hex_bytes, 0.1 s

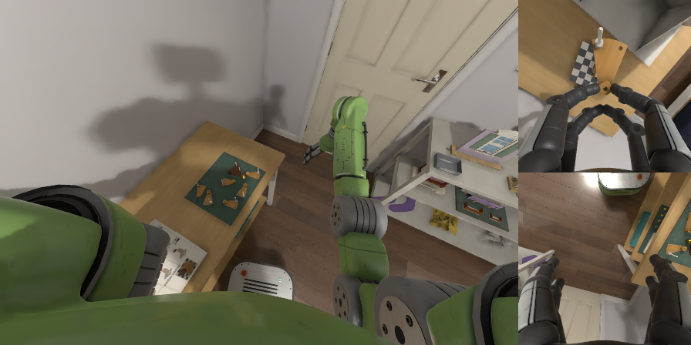R 267 593 429, 0 100 0, -99 0 17, 126, tips 18 -74 147, 18 74 147, -18 74 147, -18 -74 147. L -674 636 45, 15 99 -7, 9 -9 -99, 12, tips 19 14 146, 18 -14 145, -18 -7 146, -18 3 146. Base. Camera 869, 0 85 53, 100 0 0

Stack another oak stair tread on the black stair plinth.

8068047FC8008008000008008008008008008008008008008008008008297CC8178018157EDFFF800800800800800800800800800800800800800800800
